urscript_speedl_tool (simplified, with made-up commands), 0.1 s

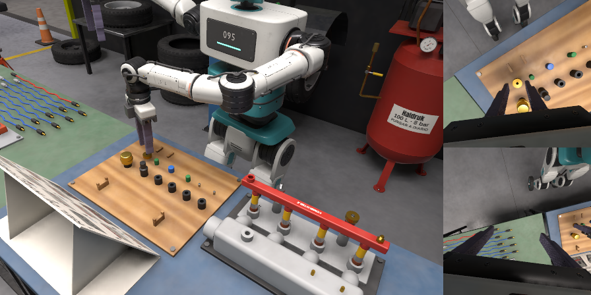R -442 343 1142, 0 100 0, 54 0 -84, 128. L -224 601 810, 1 100 0, 55 0 -84, 44. Base. Camera 651, 2 60 80, 100 -4 0

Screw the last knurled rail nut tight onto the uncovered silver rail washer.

right: speedl(in_tool([0.000, 0.000, 0.000, 0.00, 0.00, 0.00]), a=5)
right: rq_move(0)
left: speedl(in_tool([0.000, 0.000, 0.000, 0.00, 0.00, 0.00]), a=5)
left: rq_move(167)
set_base([0.000, 0.000, 0.00])
